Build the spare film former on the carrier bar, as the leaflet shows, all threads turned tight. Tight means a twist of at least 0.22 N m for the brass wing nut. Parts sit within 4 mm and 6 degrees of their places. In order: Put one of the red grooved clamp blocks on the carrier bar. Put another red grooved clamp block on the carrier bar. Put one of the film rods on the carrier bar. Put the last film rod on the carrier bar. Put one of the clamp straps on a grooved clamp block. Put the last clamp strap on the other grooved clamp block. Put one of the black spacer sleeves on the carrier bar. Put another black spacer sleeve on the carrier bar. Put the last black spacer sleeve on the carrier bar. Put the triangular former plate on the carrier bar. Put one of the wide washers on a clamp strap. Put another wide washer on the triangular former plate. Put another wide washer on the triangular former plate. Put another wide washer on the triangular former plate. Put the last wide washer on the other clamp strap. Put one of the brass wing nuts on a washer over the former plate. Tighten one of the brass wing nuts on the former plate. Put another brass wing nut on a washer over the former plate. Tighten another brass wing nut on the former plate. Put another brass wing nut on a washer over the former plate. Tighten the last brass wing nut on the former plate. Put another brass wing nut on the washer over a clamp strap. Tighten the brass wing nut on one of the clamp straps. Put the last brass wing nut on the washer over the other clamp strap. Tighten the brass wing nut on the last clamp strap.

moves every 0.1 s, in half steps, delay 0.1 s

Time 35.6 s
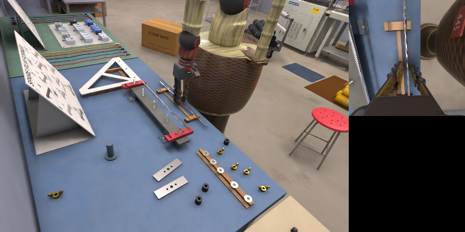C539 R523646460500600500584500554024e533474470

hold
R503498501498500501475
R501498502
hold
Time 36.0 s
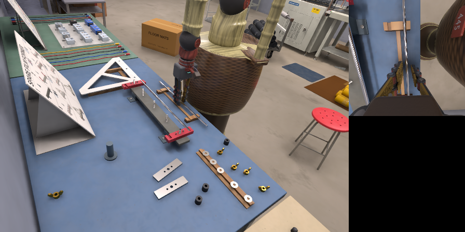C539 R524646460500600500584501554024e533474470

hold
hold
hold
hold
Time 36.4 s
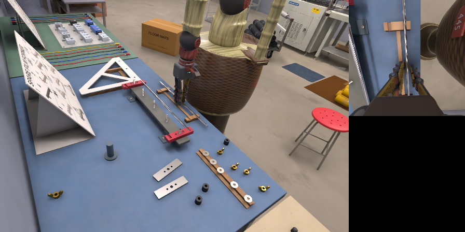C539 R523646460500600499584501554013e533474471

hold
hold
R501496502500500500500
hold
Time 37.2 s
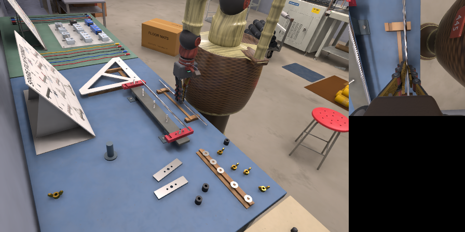C539 R523644460500600499584501554007e534473471

R486440490
R472432480
R457436466
R444448454
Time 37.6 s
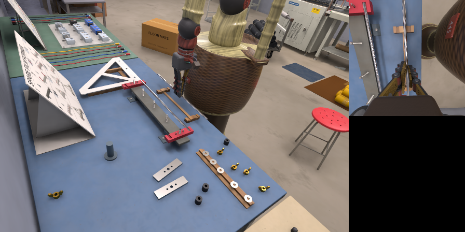C539 R520633457499600499584501554007e538465477

R432462445
R427476441
R425488441
R424494440
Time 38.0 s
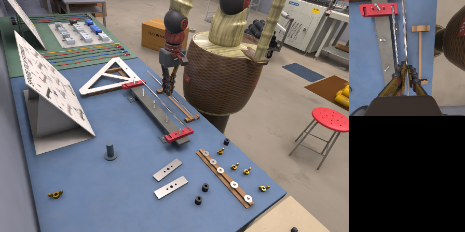C539 R506627446500600500584500554007e537462478

R427498441
R432504445
R441512453
R453520463
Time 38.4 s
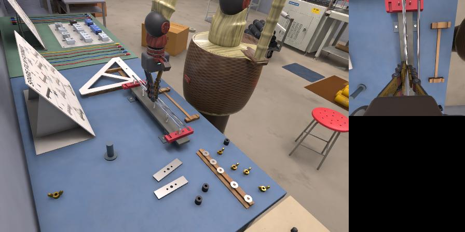C539 R491628434500600500584500554007e529467472

R468522475
R483522487
R494516496
R501510502
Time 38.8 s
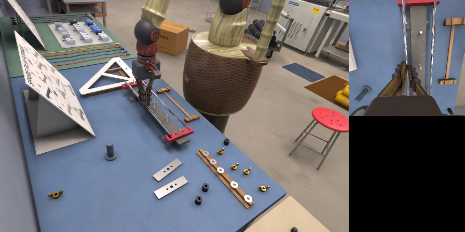C539 R485633429500600500584500554007e523473467

hold
R501498504
hold
hold
R501498502500498500500
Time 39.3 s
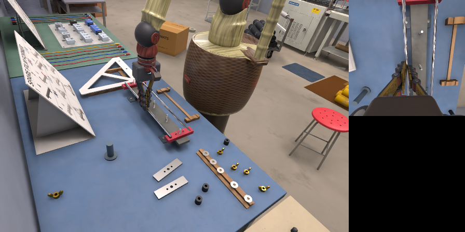C539 R485634429500600500584501554007e523474466

R501502502
R501506504
R501506504
R501504504
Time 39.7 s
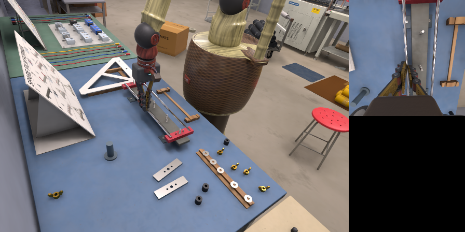C539 R485636429500600500584500554007e522475466

R501504502
R503502501
hold
hold
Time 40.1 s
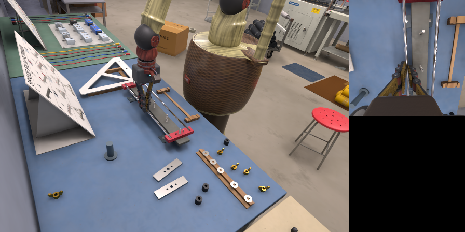C539 R485637429500600500584500554007e522476465

R501500504
hold
R501496502
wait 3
R501496504500500500512
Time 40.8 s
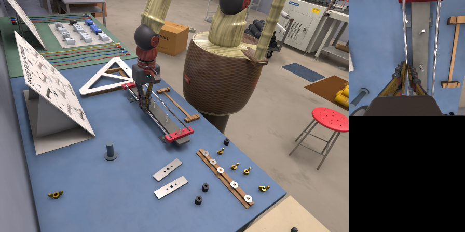C539 R485637429500600500584500554007e522476465

hold
hold
hold
hold
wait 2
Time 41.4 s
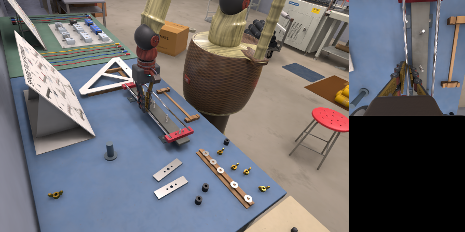C539 R485637429500600500584500554015e522476465

hold
hold
R501484502
R503468501500500500523
R512456479500494500500
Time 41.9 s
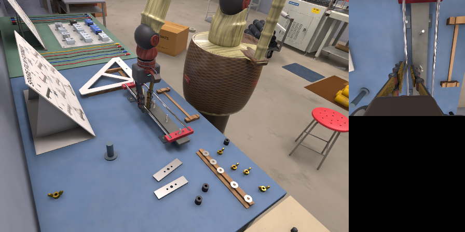C539 R485635429500600500584500554019e522475465

R524456447500484500500
R534468414500460500500
R541484399500434500500
R543496398499416498500
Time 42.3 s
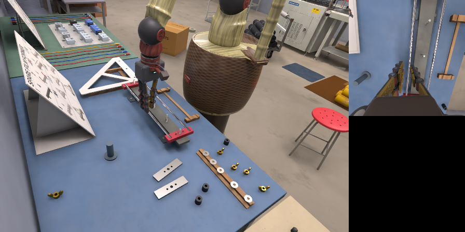C539 R490628417499600500573500569019e527472463

R542496401499410498500
R541496403499410498500
R542496403497410499500
R542498403497408499500
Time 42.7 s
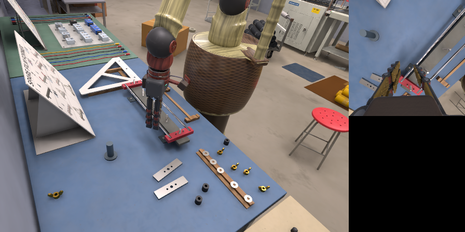C539 R498628396500600501520499598042e532476453

R542502403497408499500
R540508401497410499500
R539520406497412499500
R535534418497426499500
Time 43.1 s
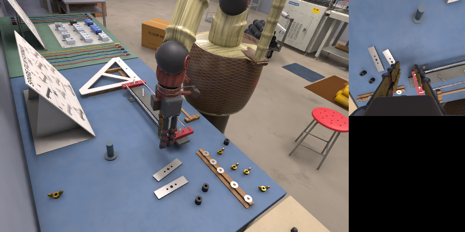C539 R506629376500600500458500591042e537482442

R528546435498446501500
R519546462498470501500
R509538482498486501500
R502520499
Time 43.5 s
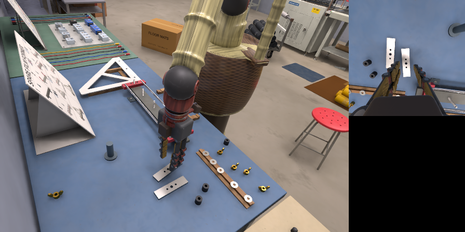C539 R511638363500600501430499571042e539493432

R501506504
hold
hold
hold
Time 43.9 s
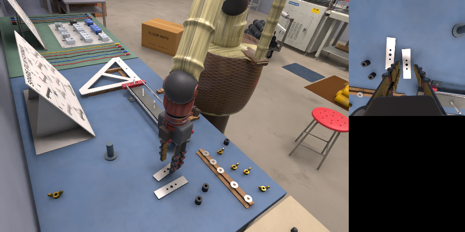C539 R511641363500600500429500571042e539495431

R501508502
R501520502499502498500
R501528502
R501526502
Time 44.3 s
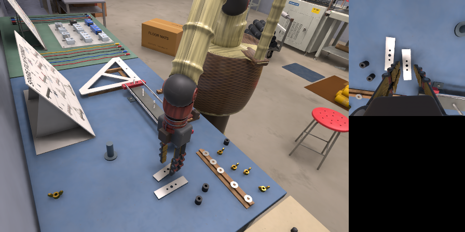C539 R511644363500600500430500571042e539497430

R501520504498500501500
R501510504
R501502504
hold
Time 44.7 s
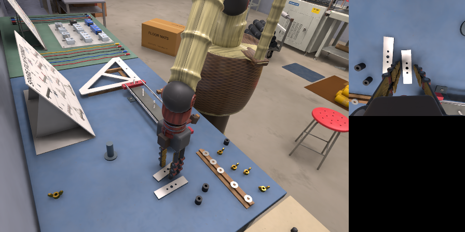C539 R511648363500600500430501571042e538500429

R501498502500500500476
hold
hold
hold
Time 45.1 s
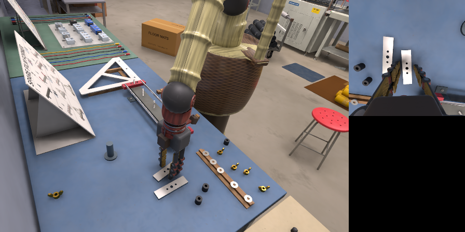C539 R511648363500600500430500571041e538500429

hold
hold
hold
hold
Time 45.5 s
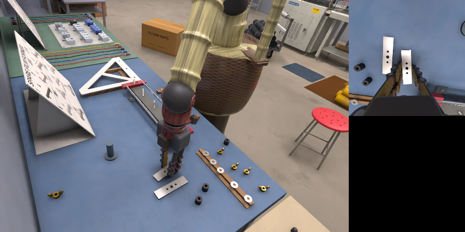C539 R511648363500600500430500571027e538500429

R501494504
R501488504
R501474504
R500450506500504500500
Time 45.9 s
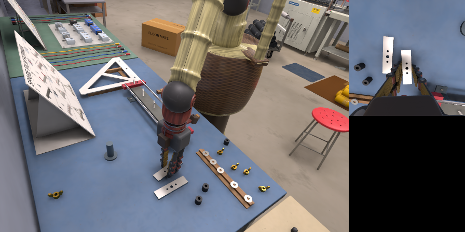C539 R511647363500600500430501571027e538500429

R503428514500506500500
R509408531500510500500
R515404550500514500500
R519418574500516500500
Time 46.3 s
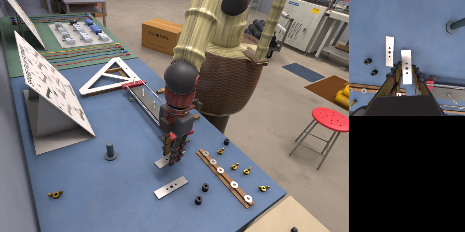C539 R512633367500600499434501575027e540490434

R523442591502518499500
R526472599502516499500
R526490595502514499500
R523506579
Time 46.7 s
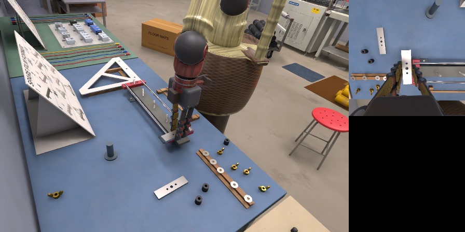C539 R517624385500600498443501582027e544475447

R516510558502506499500
R510510535
R507508519
R503502508
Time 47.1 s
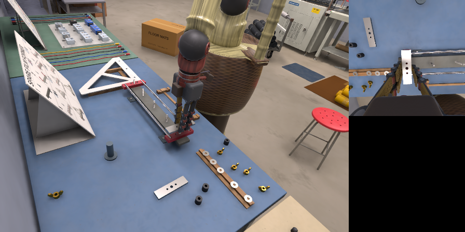C539 R520626395500600499446501584027e545472452

hold
hold
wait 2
R501496504
R501500504
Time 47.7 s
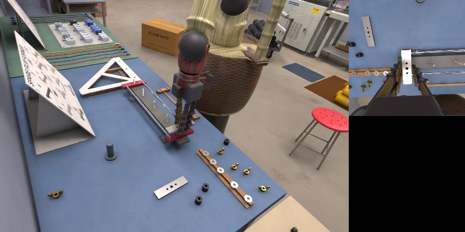C539 R520627395500600499446501584027e545473452

R503504503501500502500
R503508503
R503508503
R501506504
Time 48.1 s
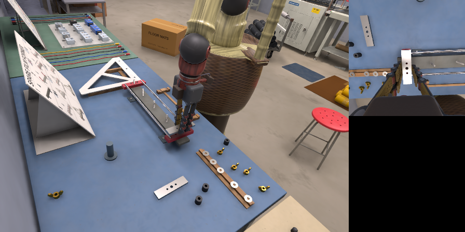C539 R520629395499600500446500584027e545473451

R501504502
R501506502
R501506502
R501506504
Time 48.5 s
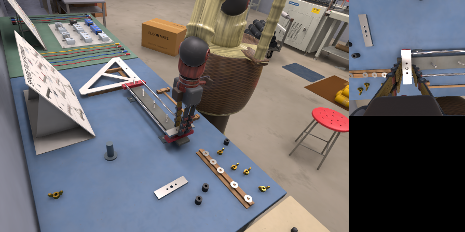C539 R520631395500600500446500584027e544475450

R501506504
R501508504
R501506504
R501502504
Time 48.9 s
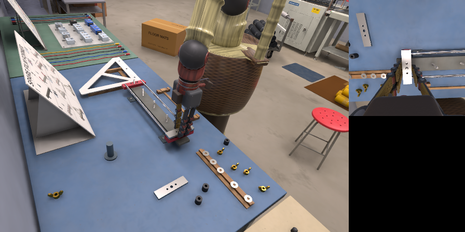C539 R520633395500600500446500584027e544476448

hold
hold
R501498504500500500511
hold
hold
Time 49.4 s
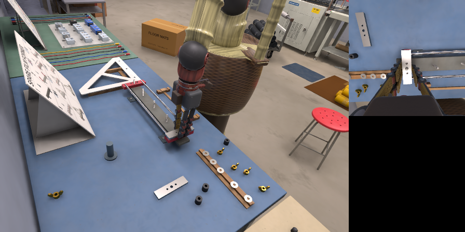C539 R520634395500600500446500584027e544477448

hold
hold
hold
hold
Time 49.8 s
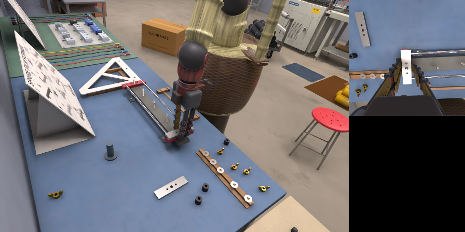C539 R520634395500600500446500584038e543477448

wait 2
R501482502
R500466500500500500503
R497456473
R495462443
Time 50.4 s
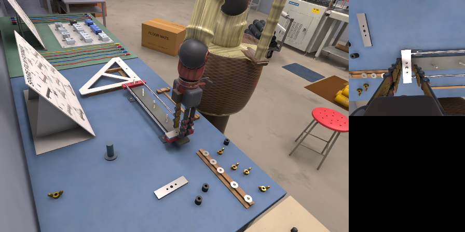C539 R520631395500600500446500584038e544475449

R491474406500498500500
R488488386
R485498378
R485502378498498501500
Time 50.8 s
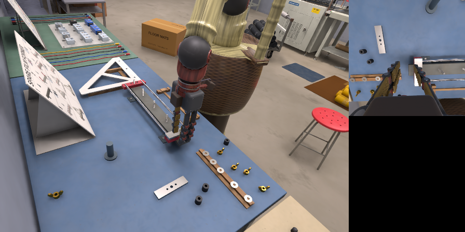C539 R518626379500600500445500583041e544478443

R489514388498496501500
R489528394
R491546420
R494556445496498501500
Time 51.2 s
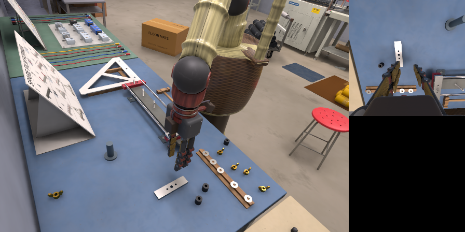C539 R515629355500600501444499583041e543492430

R498550475
R500536494
R501516502
hold
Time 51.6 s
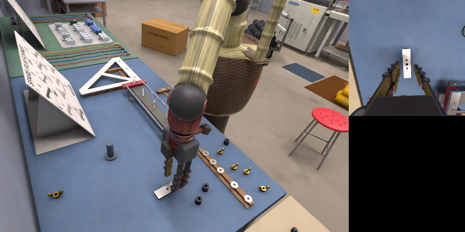C539 R514640347500600501443499582041e542503424

hold
R501508504
R501520504
R501528504
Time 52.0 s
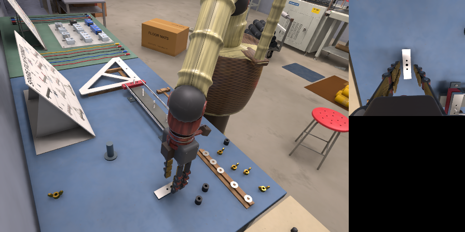C539 R514641347499600500443500582041e541504424

R501526502
R501518502
R501512504497500499476
hold
